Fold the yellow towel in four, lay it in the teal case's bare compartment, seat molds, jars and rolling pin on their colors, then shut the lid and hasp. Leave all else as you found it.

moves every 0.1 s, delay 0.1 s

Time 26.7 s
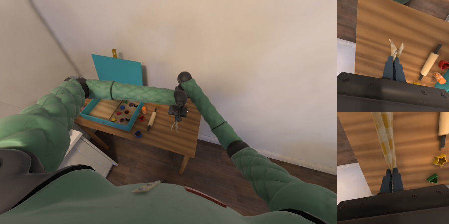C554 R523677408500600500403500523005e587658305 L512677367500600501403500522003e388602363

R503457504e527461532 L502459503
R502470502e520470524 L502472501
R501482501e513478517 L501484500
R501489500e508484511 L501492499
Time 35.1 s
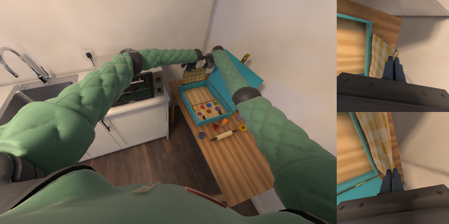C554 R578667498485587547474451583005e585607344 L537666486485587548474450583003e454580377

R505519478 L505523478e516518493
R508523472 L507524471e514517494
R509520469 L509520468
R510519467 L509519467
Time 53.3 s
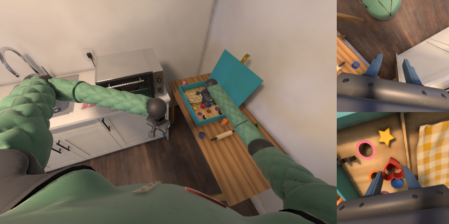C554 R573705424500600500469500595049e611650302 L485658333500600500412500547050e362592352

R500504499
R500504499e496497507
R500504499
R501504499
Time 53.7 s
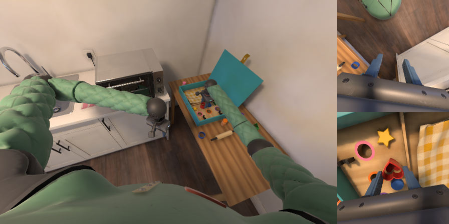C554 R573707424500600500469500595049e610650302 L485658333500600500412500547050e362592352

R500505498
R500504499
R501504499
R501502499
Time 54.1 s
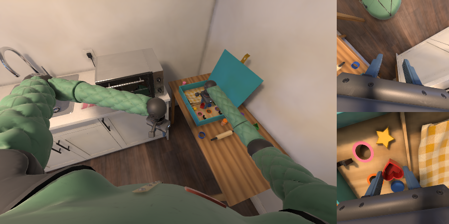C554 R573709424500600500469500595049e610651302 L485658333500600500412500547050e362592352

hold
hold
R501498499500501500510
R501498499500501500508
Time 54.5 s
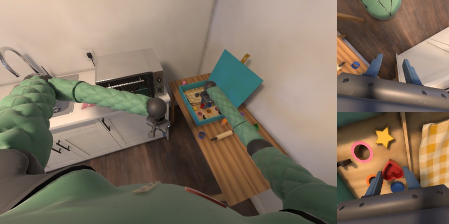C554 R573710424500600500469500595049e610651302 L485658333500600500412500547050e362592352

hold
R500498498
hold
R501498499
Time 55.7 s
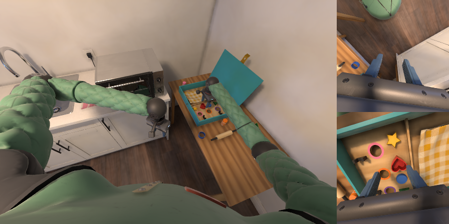C554 R572696417500600501470500595065e615651297 L485658333500600500412500547050e362592352

R488501436e513517460
R488501438e512514461
R488502436e512513460
R488502437e511512460
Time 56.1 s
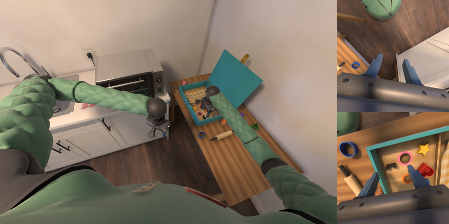C553 R567696393501600501469499595071e623658280 L485658333500600500412500547050e362592352

R489501438e510510461
R490501444e509507465
R491501453
R494501468
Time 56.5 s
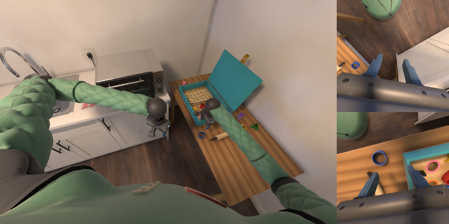C553 R562697368500600501469499595071e628662262 L485658334500600500412500547050e362592353

R497500483
R499499493499499500500
hold
hold
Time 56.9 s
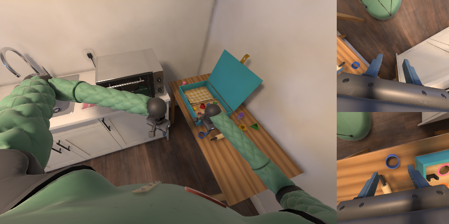C553 R560698360500600501469500595071e629663256 L485658334500600500412500547050e362592353

hold
R501500498
R501507498
R501515499
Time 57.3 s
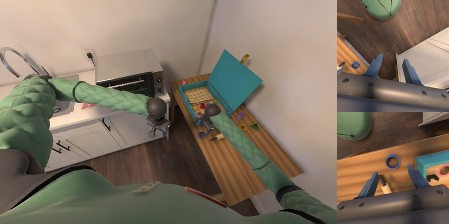C553 R560698360500600500468500595071e629663256 L485658334500600500412500547050e362592353

R501524499 L500499499
R501530499
R501531499
R500529499
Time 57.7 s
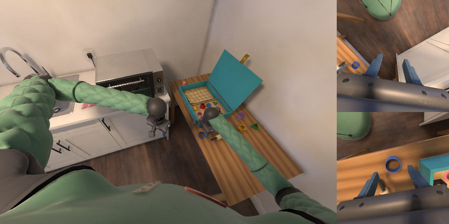C553 R560707360500600500468500595071e628665254 L485658334500600500412500547050e362592353

R500522499e497502501
R500514499
R501505499
R500501499
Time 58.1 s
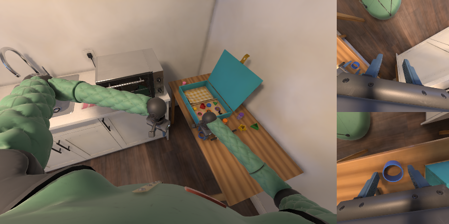C553 R561717360500600500468500595071e627666252 L485658334500600500412500547050e362592353

hold
R500499499500500500470
hold
hold
hold
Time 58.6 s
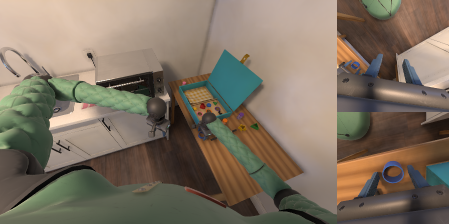C553 R561718360500600500468500595060e627666252 L485658334500600500412500547050e362592353

hold
hold
hold
R500498499500500500490
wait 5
R500491499
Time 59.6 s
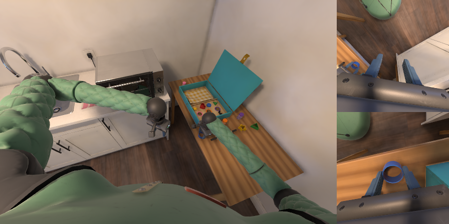C553 R560717360500600500468500595048e627666252 L485658334500600500412500547050e362592353

R500480499
R501465499
R502454502
R506452514
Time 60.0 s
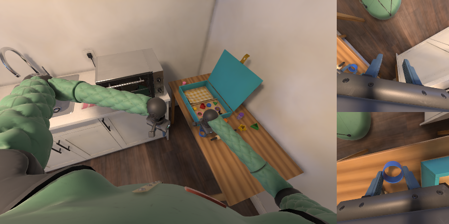C553 R561707360500600500468500595048e628665253 L485658334500600500412500547050e362592353

R511459528e502489533
R518474543e499488540
R521490552e495488541
R521498556e491489541
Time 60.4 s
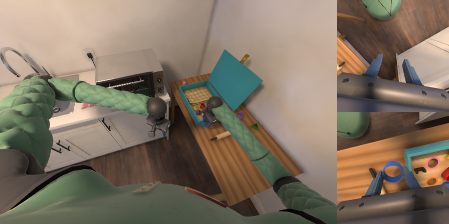C553 R566694373500600499468501595048e629661264 L485658334500600500412500547050e362592353

R522499557501500500500e490487542
R522499556e489486542
R522499555e488485542
R523498555e487483544
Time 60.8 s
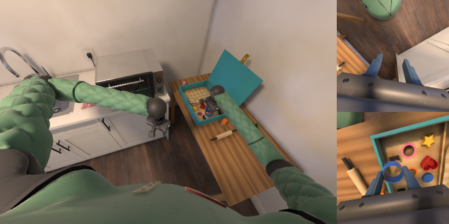C553 R575694397500600499468501595048e626656280 L485658333500600500412500547050e362592352

R522499555e485481545
R521502553e482480544
R519506550e480480542
R515515536
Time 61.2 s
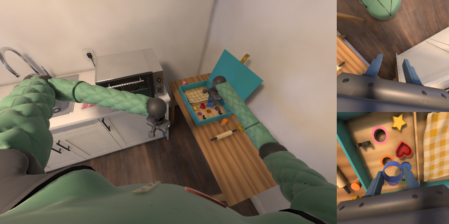C554 R584695420500600499469501595048e621648297 L485658333500600500412500547050e362592352

R510522522
R505523509
R502517502
R501509499
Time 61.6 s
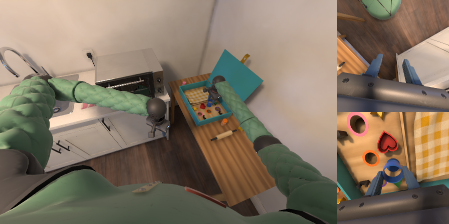C554 R587703429500600500468500595048e616645304 L485658333500600500412500547050e362592352

hold
hold
hold
R500500499
R500502499
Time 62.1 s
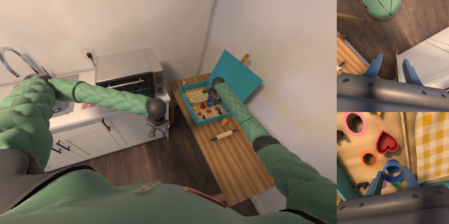C554 R587705429500600500468500595048e615646304 L485658333500600500412500547050e362592352

R500504499
R500505499
R500505499
R500504499
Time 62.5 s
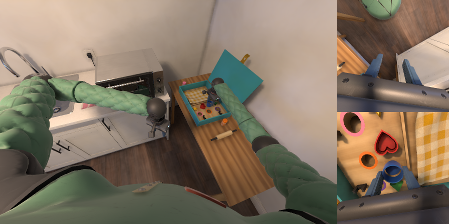C554 R587708429500600500468500595048e614646304 L485658333500600500412500547050e362592352

R501504499
R501505499
R500505498
hold
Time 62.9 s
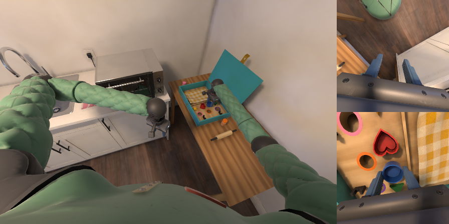C554 R587710429500600500468500595048e613647305 L485658333500600500412500547050e362592352

R500500499
hold
hold
R500499499500500500510
R500499499500500500508
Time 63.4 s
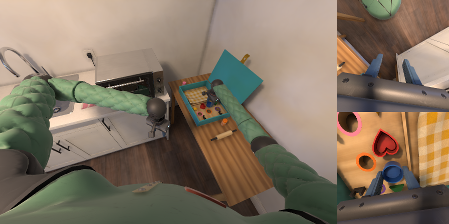C554 R587711429500600500468500595048e613647305 L485658333500600500412500547050e362592352

R501498499
R501498499
hold
R500498499
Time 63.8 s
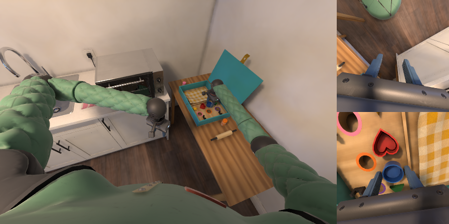C554 R587711429500600500468500595056e613647305 L485658333500600500412500547050e362592352

R500496499
R500487498
R501476498500500501503
R506468491500499501500
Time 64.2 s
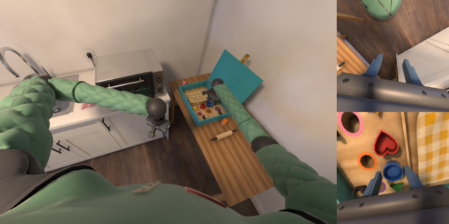C554 R587707429500600500468500595056e614647304 L485658333500600500412500547050e362592352

R513464481500497500504e521493492
R524474466500494500500
R532487454500491500504
R537499446500490500500
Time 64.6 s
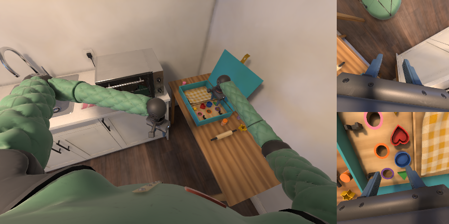C554 R594696419500600500463500593065e623645298 L485658333500600500412500547050e362592352

R537500447500490500504
R538500446499490500500
R535500447499490501503e536492457
R538500447499489500500
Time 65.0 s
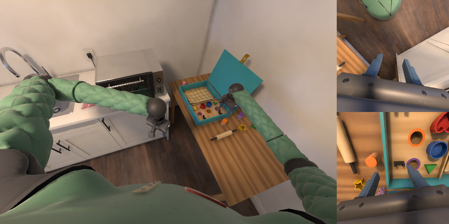C553 R608696398500600500450500586072e639646278 L485658333500600500412500547050e361592352

R540500450500489500500
R546501458500490500500
R553502466499490500500
R551501478499490500500
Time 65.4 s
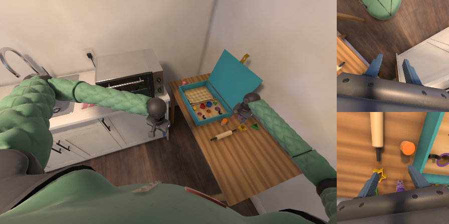C553 R626696380500600501437500578072e655640258 L485658334500600500412500547050e361592353

R547501485499492500500
R532501491500495500500
R518500495500497500500
R507498497
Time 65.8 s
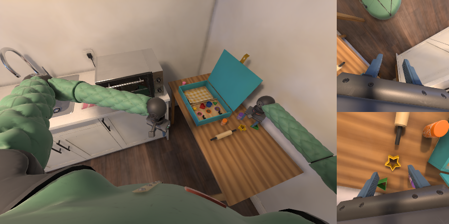C553 R642698374500600500429500571072e663633250 L485658334500600500412500547050e361592353

hold
hold
hold
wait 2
R498498500
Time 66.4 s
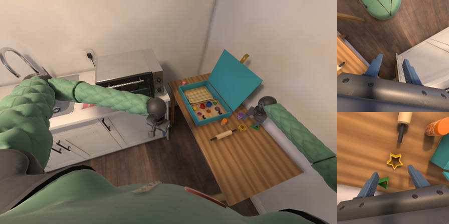C553 R644698374500600500429500570072e664632249 L485658334500600500412500547050e361592353

R497498500
R497498500
hold
hold
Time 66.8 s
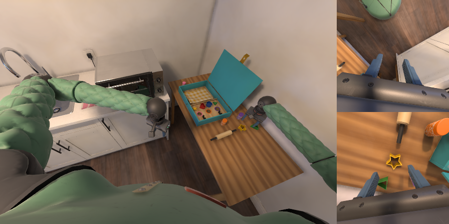C553 R643698374500600500429500570072e663632249 L485658334500600500412500547050e361592353

R499506499
R499515500
R499524500
R499529500e490510508
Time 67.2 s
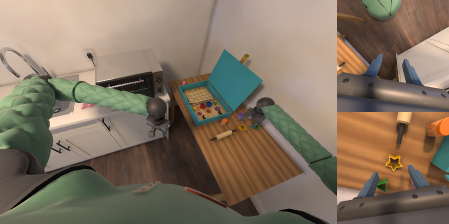C553 R643702374500600500429500570072e663634249 L485658334500600500412500547050e361592353

R499530499
R499527499
R499521499
R499513499
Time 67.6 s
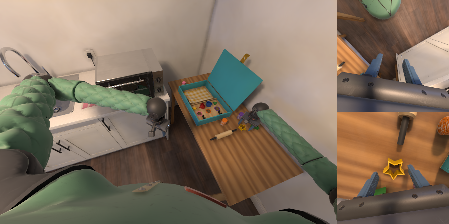C553 R643715374500600500429500570072e659637250 L485658334500600500412500547050e361592353

R500505499
hold
hold
R498498499500500500471
hold
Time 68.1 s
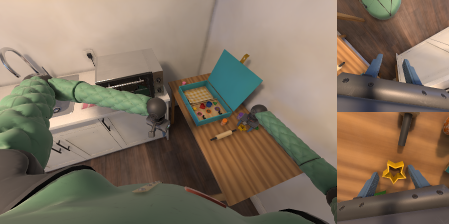C553 R643718374500600500429500570072e658639250 L485658334500600500412500547050e361592353

R499498499
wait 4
R499498499500500500490
hold
hold
hold
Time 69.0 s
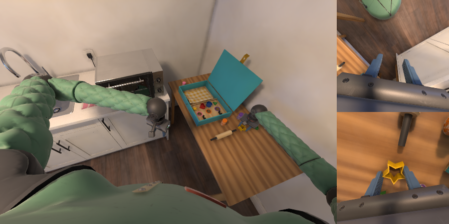C553 R643718374500600500429500570049e658639250 L485658334500600500412500547050e361592353

hold
R499489499
R499477499
R499459500
R495448501
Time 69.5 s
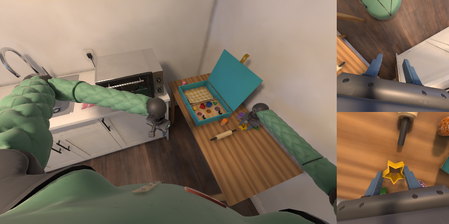C553 R643712374500600500429500570049e659637250 L485658334500600500412500547050e361592353

R480451509500501500500
R462462517500502500500
R448479525500503500500
R442492528500503500500e472517542
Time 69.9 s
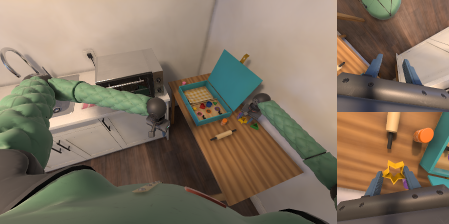C553 R633694380500600501430500572049e660635254 L485658334500600500412500547050e361592353

R440499528500503500500
R439498528500503500500
R439499528500503500500
R439499528500503500500
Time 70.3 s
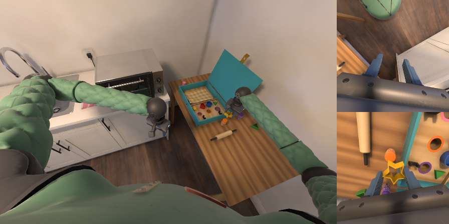C553 R609694391500600500434500575049e649642268 L485658333500600500412500547050e361592352

R441498528501503500500
R439498528501503500500
R439499528501503500500e457507543
R442499528500503500500
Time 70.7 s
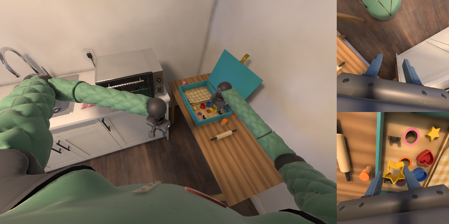C553 R584694403500600500437500578049e633648284 L485658333500600500412500547050e362592352

R442500527500503500500
R445503526
R456513519501502500500
R472521513
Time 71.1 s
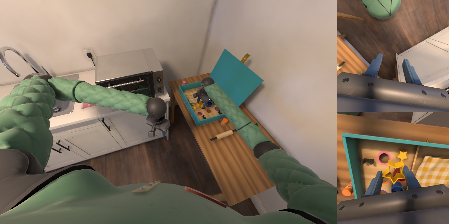C554 R561695415500600500440500580049e616650299 L485658333500600500412500547050e362592352

R487525504
R497519501
R501510499
hold
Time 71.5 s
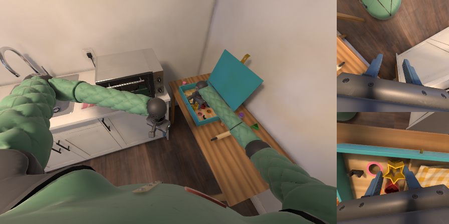C554 R556705417500600500441500581049e608652301 L485658333500600500412500547050e362592352

hold
R501498499
hold
hold
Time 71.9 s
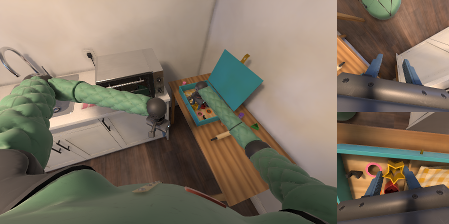C554 R555705417500600500441500580049e608653301 L485658333500600500412500547050e362592352

R502499498
R503499498
hold
hold
hold
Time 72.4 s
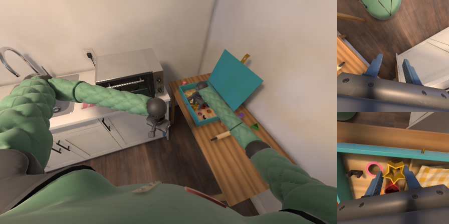C554 R556705417500600500441500580049e608653301 L485658333500600500412500547050e362592352

R501500499500501500500
R501502499e497496507
R501504499500501500500
R501504499
R501505499
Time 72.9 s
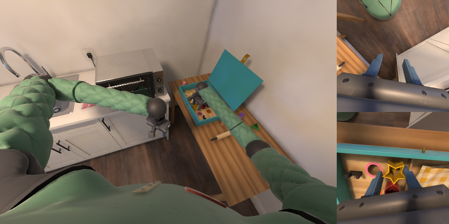C554 R556707417500600500442500581049e609652301 L485658333500600500412500547050e362592352

R501505499
R500505499
R500505498
R502505499
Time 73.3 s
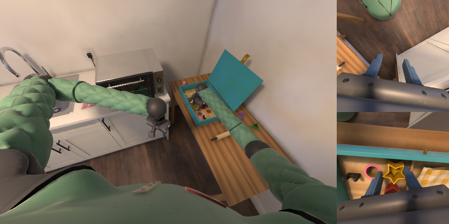C554 R556709418500600500442500581049e608653301 L485658333500600500412500547050e362592352

R502502499
hold
hold
R501499499500500500510
R501498499500500500509
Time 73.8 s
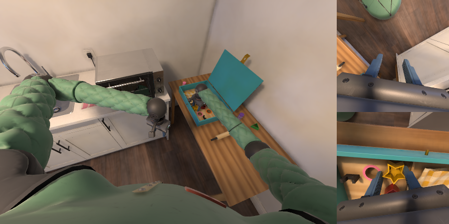C554 R556710417500600500442500581049e608653301 L485658333500600500412500547050e362592352

hold
R501498499
hold
R501497499
R501492499
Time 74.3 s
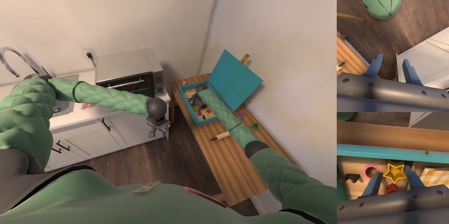C554 R556710418500600500442500581058e607653301 L485658333500600500412500547050e362592352

R501481499
R504471497
R516466490500501499500
R531469481501502499503
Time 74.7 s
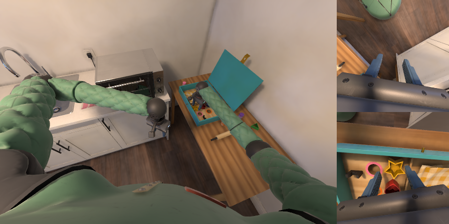C554 R556704417500600500442500581058e609652301 L485658333500600500412500547050e362592352

R546481472501503498500e535496478
R555493467501503498505e539497470
R560499465501504498500e539497466
R559500466501504498500e536496465
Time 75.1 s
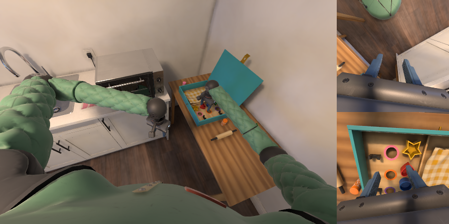C554 R573696407503600502445500583063e624651291 L485658333500600500412500547050e362592352

R558499466501503498500e535493465
R557499466501503498505e534491464
R558499466501504498500e534490464
R557500467501504497500e532488465
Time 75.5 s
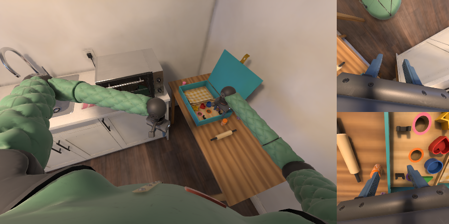C553 R597696394505600504449500586068e640648274 L485658333500600500412500547050e361592352

R558499469501503497500
R560499473501503498500
R562500481501503498500
R564501488501504497500
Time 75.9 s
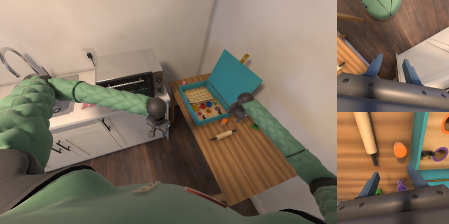C553 R621696382509599505453500588068e653642257 L485658334500600500412500547050e361592353

R565500493501504497500
R566500495501503497500e516483492
R564500495501503497500e514483495
R558499496501503498500
